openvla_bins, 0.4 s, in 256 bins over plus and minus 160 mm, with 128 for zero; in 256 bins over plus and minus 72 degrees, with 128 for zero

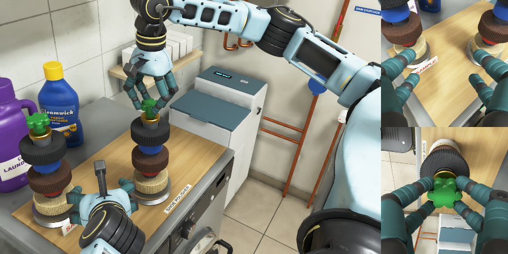R -88 -54 758, -7 82 57, -91 -28 29, 24, tips 18 -20 131, 19 21 131, -19 20 131, -19 -20 131. L -175 136 668, -32 -8 95, 94 -13 30, 70, tips 19 43 131, 19 -43 131, -19 -43 131, -19 43 131. Base. Camera 678, 7 -82 -57

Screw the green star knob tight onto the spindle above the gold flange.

128 128 128 128 128 128 18 128 132 126 128 120 124 128 120 124 128 136 124 128 128 128 128 128 128 158 128 128 128 128 128 128 128 128 128 128 128 128 128 128 128
